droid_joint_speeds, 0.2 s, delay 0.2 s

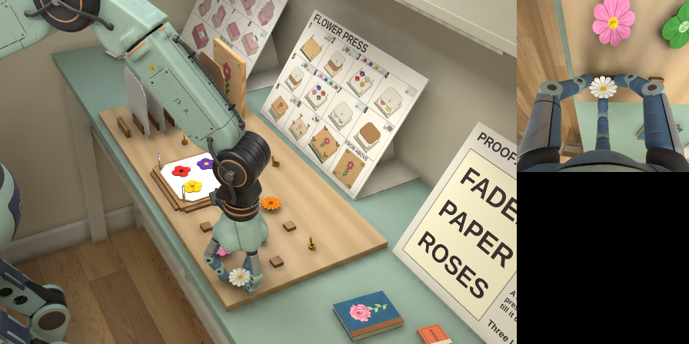R joints 39 48 84 7 42 -24, 431 -366 836, 0 0 -100, 94 -34 0, 40, tips 0 -27 147, 24 14 147, -25 15 147. Torso joints 283. Base. Camera 161 -1090 1632, 31 75 -59, 93 -36 3

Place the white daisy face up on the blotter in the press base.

[0.00, -0.05, 0.03, 0.00, 0.02, 0.01, 0.82, 0.000, 0.000, 0.000, 0.000, 0.000, 0.000, 0.000, 0.000, 0.000, 0.000, 0.000, 0.000, 0.00]
